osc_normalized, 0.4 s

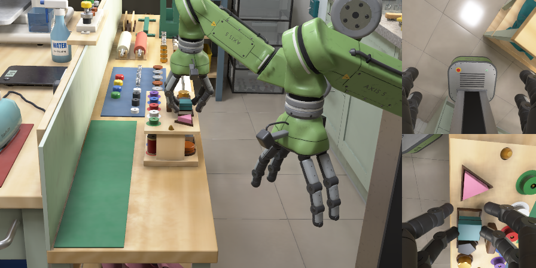R 249 -480 131, -7 -15 -99, 90 -44 0, 39, tips 18 -27 147, 18 27 147, -18 22 147, -18 -21 147. L 387 38 162, 0 0 -100, 0 -100 0, 126, tips 18 74 147, 18 -74 147, -18 -74 147, -18 74 147. Base. Camera 1023 626 636, -55 -74 -40, -81 58 4

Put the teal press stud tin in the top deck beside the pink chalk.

[-0.005, 0.006, -0.017, 0.000, 0.002, -0.020, 0.38, 0.000, 0.000, 0.000, 0.000, 0.000, 0.000, 0.000, 0.000, 0.000, 0.000, 0.000, 0.000, 0.000, 0.000, 0.000, 0.000, 0.000, 0.000, -1.00, 0.000, 0.000, 0.000, 0.000, 0.000, 0.000, 0.000, 0.000, 0.000, 0.000, 0.000, 0.000, 0.000, 0.000, 0.000]
